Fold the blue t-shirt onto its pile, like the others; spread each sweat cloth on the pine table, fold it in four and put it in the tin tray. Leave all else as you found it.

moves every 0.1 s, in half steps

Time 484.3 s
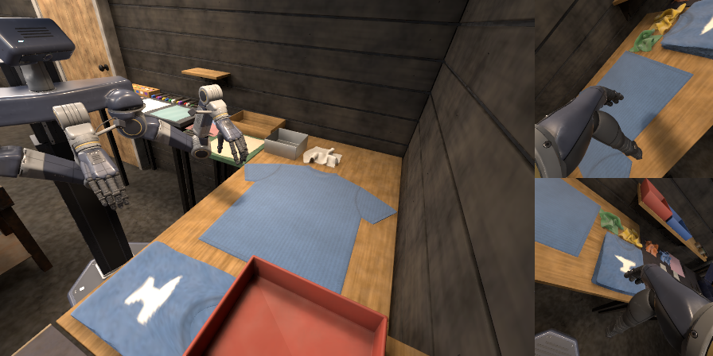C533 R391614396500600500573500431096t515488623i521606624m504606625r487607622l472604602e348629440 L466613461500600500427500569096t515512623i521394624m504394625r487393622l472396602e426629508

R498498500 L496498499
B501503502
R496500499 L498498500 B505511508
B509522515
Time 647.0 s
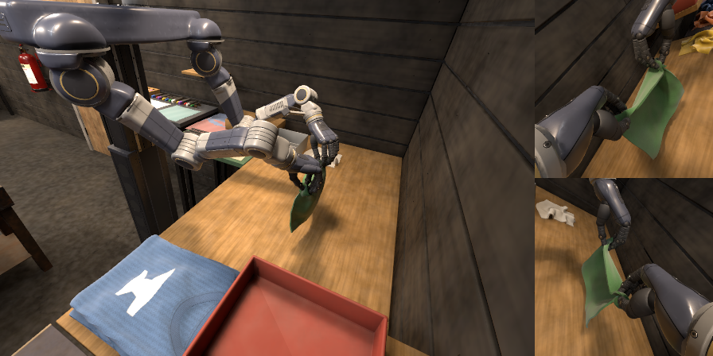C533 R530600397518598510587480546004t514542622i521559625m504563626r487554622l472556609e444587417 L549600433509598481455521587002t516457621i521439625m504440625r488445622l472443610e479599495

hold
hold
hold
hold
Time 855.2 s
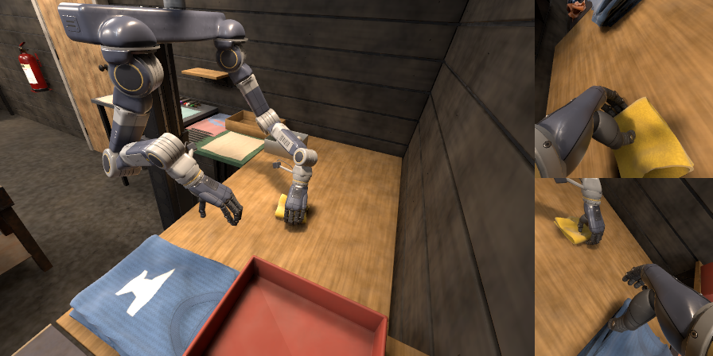C533 R470620383500600500600500497080t515499624i521594625m504594625r487595622l473592608e387601420 L530660431506598519529480593042t515480624i521424625m504422625r487425621l472423609e503597514

Lt500494500i500503500m500502500r500503500l500503500
L499500504504500499500t501488498i500507499m500505499r500503500l500503500
L501500506504500499500t501482496i499511499m500506499
L501500506504500499500t501484496i499509499m500506499r500503500l500503500
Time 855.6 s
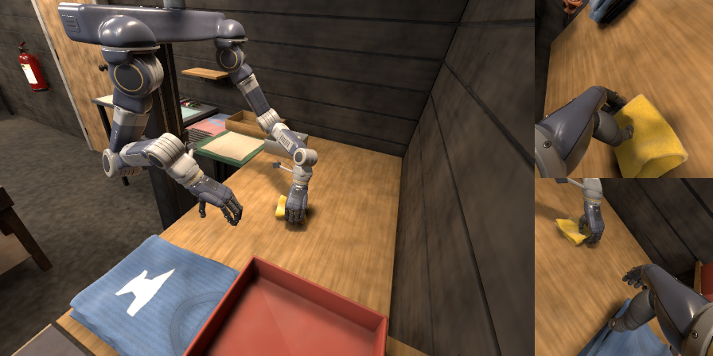C533 R470620383500600500600500497080t515499624i521594625m504594625r487595622l473592608e387601420 L530660432507597522529477593030t516473623i521429624m504426624r487428621l472426609e504596513

L501500506504500499500t501488497i500508499m500505500r500504500l501504500
L501500506504500499500t501492498i500507499m500505500r500505500l501505500
L499502506507500497500t500493499i500506499m500505500r500505500l500505500
L499502506507500497500t500493498i500506499m500505499r500504500l500504500
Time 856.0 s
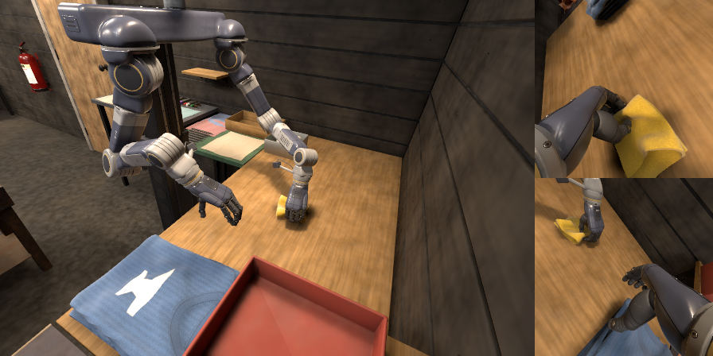C533 R470620383500600500600500497080t515499624i521594625m504594625r487595622l473592608e387601420 L530660433508596525529473592013t517462621i521436624m504432624r487433622l473431609e505596512

L499500506507500497500t500492498i500507499m500505499r500504500l500503500
L499500506509500498500t500492497r500504500l500503500
L501502504511502498500t500491497i500507498m500504499l500503500
L501502504511500496500i500507498r500503500l500503500
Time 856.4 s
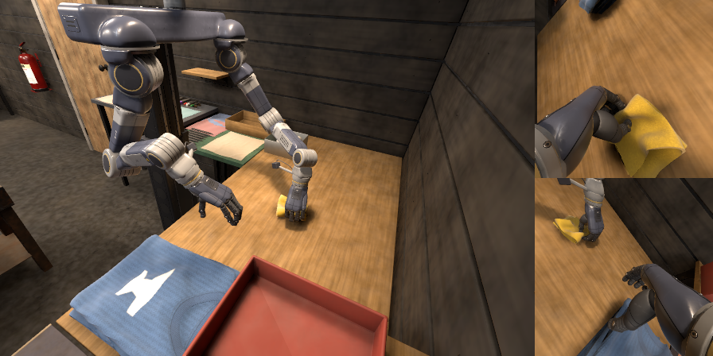C533 R470620383500600500600500497080t515499624i521594625m504594625r487595622l473592608e387601420 L531660434510594532529466590009t517461621i521438624m504436624r487438622l472436609e507594511

L499502504511500496500i500507498m500503500
L499500504509500498500t500490497
L499500504i500507498m500503500
Li500508498r500502500l500501500
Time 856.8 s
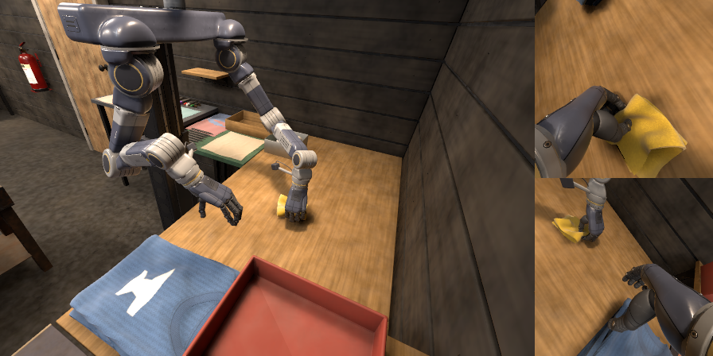C533 R470620383500600500600500497080t515499624i521594625m504594625r487595622l473592608e387601420 L531660435512592538528460587008t517461622i521438624m504437624r487439622l472438609e508593509

Lt500489496m500504499
Lr500502500l500502500
Li499509498
Lr500502500
Lt500488496
Li500509497m501504499l500501500
Lt500487495
Li500510497r500502500
Ll500501500
hold
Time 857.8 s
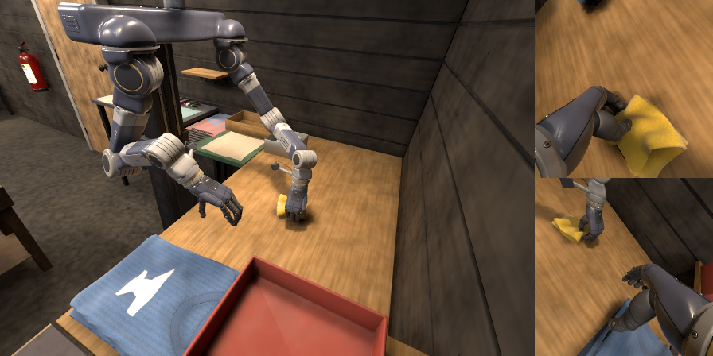C533 R470620383500600500600500497080t515499624i521594625m504594625r487595622l473592608e387601420 L531660435512592538528460587007t517461622i521440625m504439625r487443622l472442609e508593509

Lt500486495m500504499
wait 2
L499486504500496500500m500505498
L499470506500492500500i500511497l500501500
L498452508500488500500r501501499
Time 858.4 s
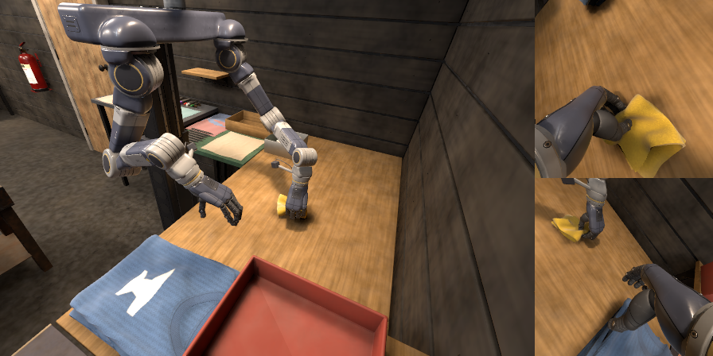C533 R470620383500600500600500497080t515499624i521594625m504594625r487595622l473592608e387601420 L531657436511592539525460588006t517461623i521439625m504440625r487443622l472442609e508593510

L498440510500484500500
R498498502 L501438515500480498500t500485494r500501500e507496518
L500442518500474498500i499511496r500501500e502498519
L504448523498468500500e491504523
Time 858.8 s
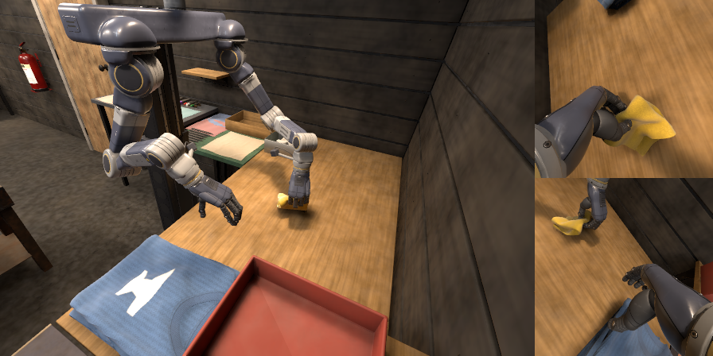C533 R470620383500600500600500497080t515499624i521594625m504594625r487595622l473592608e387602420 L531644438506592540511460591006t517461623i521440626m504440625r487444622l472443609e508593514

L505454527494466499500
L506460532494464499500
L505464536494464499500
L507466538494464497500
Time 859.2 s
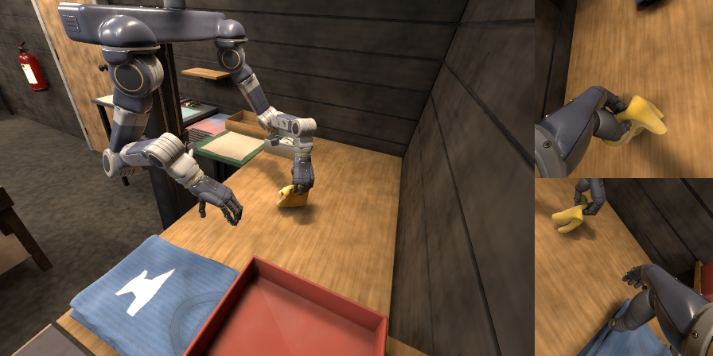C533 R470620383500600500600500497080t515499624i521594625m504594625r487595622l473592608e387601420 L532636444497593536488464592006t516461623i521440625m504440625r488444622l472443609e503596520

L509470538494464497500
L510472541494464497500
L510474543494464499500
L510478543496464499500
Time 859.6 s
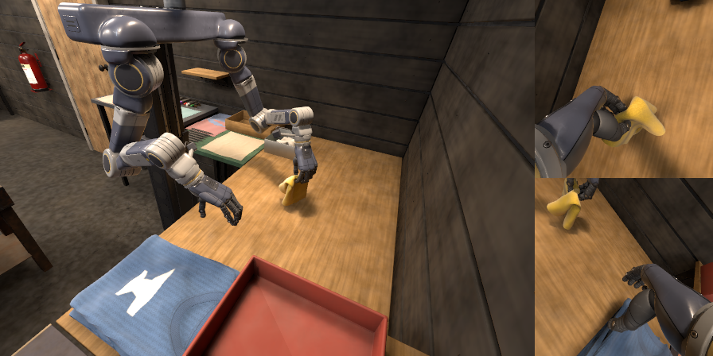C533 R470620383500600500600500497080t515499624i521594625m504594625r487595622l473592608e387601420 L534629454489595528459470586006t515461623i521440625m504440625r488444622l472443609e494600524

L512480543496464497500
L510480545494466497500e465510512
L508482544494466497500
L508484542494464497500
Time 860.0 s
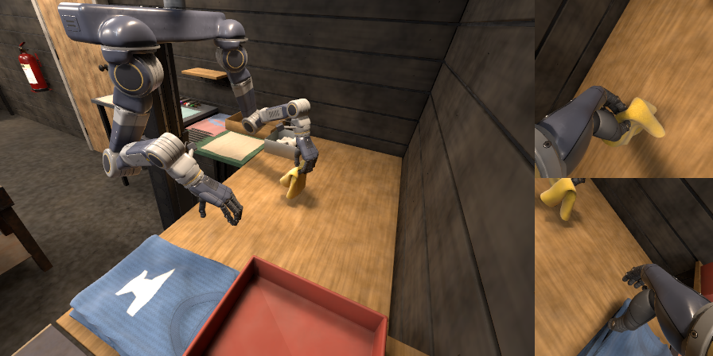C533 R470620383500600500600500497080t515499624i521594625m504594625r487595622l473592608e387601420 L537625463484597520437474573006t514461623i521440625m504439625r488444622l472443609e486603526

L508486542496464497500
L508486542498464498500m500505498
L508486540501464496500
L506486540501464496500
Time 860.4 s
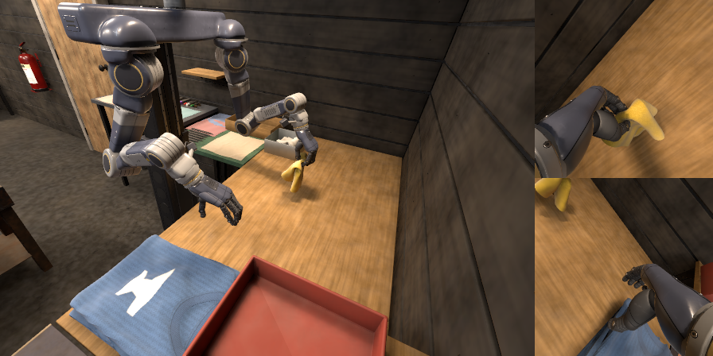C533 R470620383500600500600500497080t515499624i521594625m504594625r487595622l473592608e387601420 L538622471482597514420477555006t513461622i521440625m504439625r488444622l472443609e478605524

L506488542501464496500
L506488544503464494500
L506488544503464494500
L508488542501464496500
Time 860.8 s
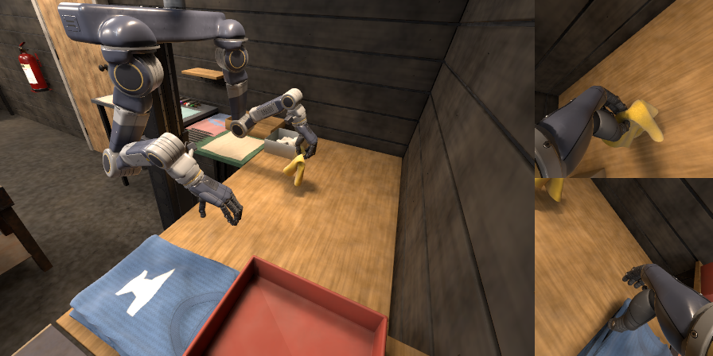C533 R470620383500600500600500497080t515499624i521594625m504594625r487595622l473592608e387601420 L540619481482598509406480527006t513461622i521440625m504439625r488444622l472443609e473606522

L508488542501464496500
L508488544501464496500
L506488544501464496500
L506490544501464494500
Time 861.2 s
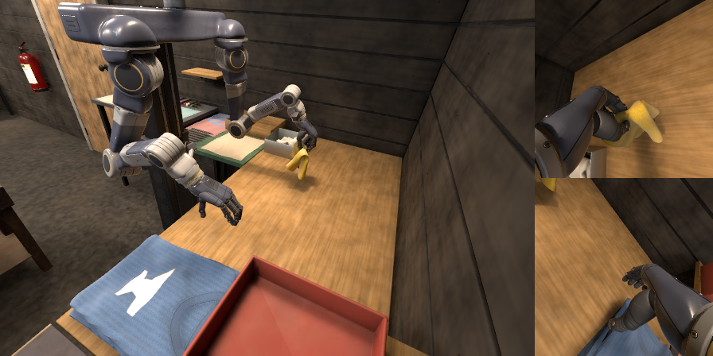C533 R470620383500600500600500497080t515499624i521594625m504594625r487595622l473592608e387601420 L542617490483598504401483500006t512461622i521440625m504439625r488444622l472443609e471607521

L506490544503462494500
L506490544503462496500e505500507
L506490544501464496500e506500509
L505492546501464496500
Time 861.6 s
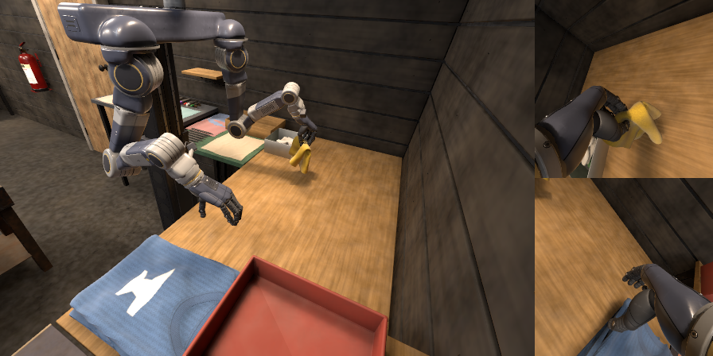C533 R470620383500600500600500497080t515499624i521594625m504594625r487595622l473592608e387602420 L544615499485599501404486475005t512461622i521441625m504439625r488444622l472443609e471607521

L505492546501464496500
L504492544501464496500
L504492544501464494500
L504492544503464494500l500501500
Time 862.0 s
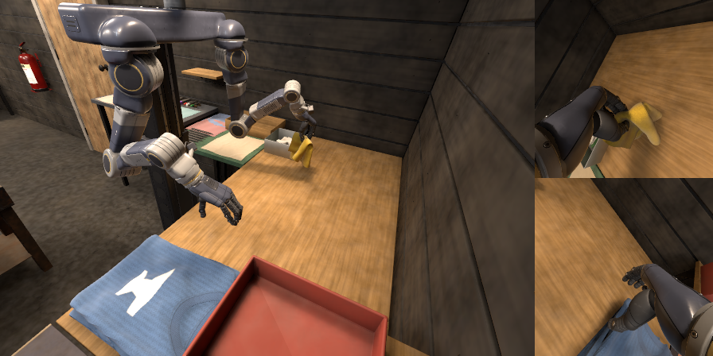C533 R470620383500600500600500497080t515499624i521594625m504594625r487595622l473592608e387602420 L546613510490599497416490447005t512460622i521441625m504439625r488444622l472443609e471607522

L504494544503464496500
L504494544501464496500
L502494543501464496500
L500494543501464494500
